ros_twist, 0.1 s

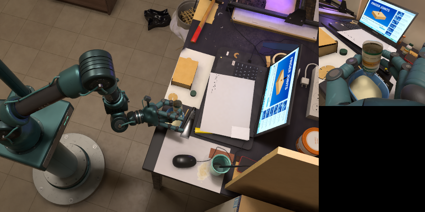R 618 295 99, 84 54 -4, 51 -77 38, 37, tips 0 -30 144, 35 98 134, 12 26 147, -12 25 146, -35 98 134. Camera 703 -186 1296, -12 36 -92, 95 30 0

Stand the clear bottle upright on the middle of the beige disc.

twist: {linear: {x: -0.027, y: 0.040, z: 0.027}, angular: {x: -1.04, y: -0.80, z: 0.08}}
gripper: {position: 0.034}
thumb: {thumb_x: 0.000, thumb_y: 0.000, thumb_z: 0.000}
index: {index_x: 0.000, index_y: 0.000, index_z: 0.000}
middle: {middle_x: 0.000, middle_y: 0.000, middle_z: 0.000}
ring: {ring_x: 0.000, ring_y: 0.000, ring_z: 0.000}
little: {little_x: 0.000, little_y: 0.000, little_z: 0.000}
